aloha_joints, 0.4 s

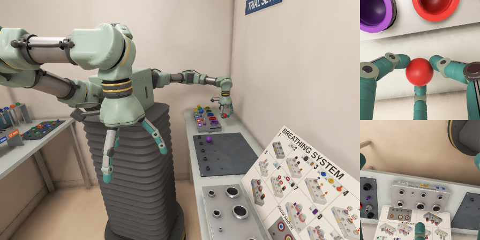R joints 5 121 3 110 -91 105 76, 329 -462 337, 0 0 -100, 0 100 0, 142, tips 0 -82 147, 71 41 147, -71 41 147. L joints 68 69 -73 87 -130 104 115, 466 495 72, 0 0 -100, -65 76 0, 30, tips 0 22 146, 20 -11 146, -21 -11 146. Torso joints 366. Base. Camera 578 -784 583, -31 87 -39, 95 31 -5
[1.191, 1.206, -1.276, 1.516, -2.269, 1.813, 2.007, 0.21, 0.000, 0.022, 0.146, 0.020, -0.011, 0.146, -0.021, -0.011, 0.146, 0.084, 2.113, 0.050, 1.927, -1.588, 1.824, 1.327, 1.00, 0.000, -0.082, 0.147, 0.071, 0.041, 0.147, -0.071, 0.041, 0.147, 0.366, 0.000, 0.000, 0.000]

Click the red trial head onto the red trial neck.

[1.250, 1.367, -1.288, 1.778, -2.244, 1.882, 1.779, 0.11, 0.000, 0.011, 0.141, 0.006, -0.003, 0.140, -0.006, -0.003, 0.139, 0.084, 2.113, 0.050, 1.927, -1.588, 1.824, 1.327, 1.00, 0.000, -0.082, 0.147, 0.071, 0.041, 0.147, -0.071, 0.041, 0.147, 0.366, 0.000, 0.000, 0.000]
